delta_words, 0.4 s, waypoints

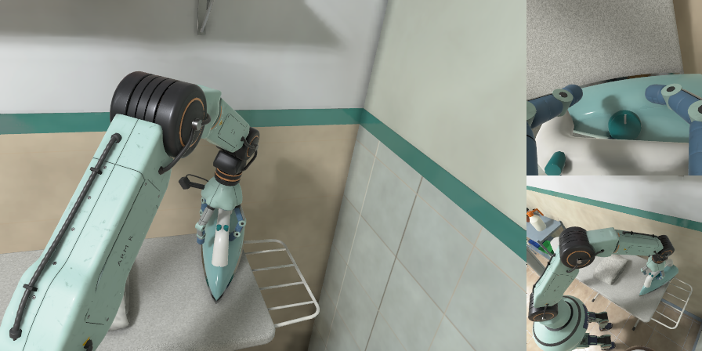R -58 636 836, -17 99 0, 48 9 87, 74, tips 0 -45 146, 38 22 146, -42 20 147. Camera 1614, 5 49 87, 99 -10 0

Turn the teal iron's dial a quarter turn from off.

R right 2 up 3 near 1 tipaway 0 close 3t500500500i500500500m507502500
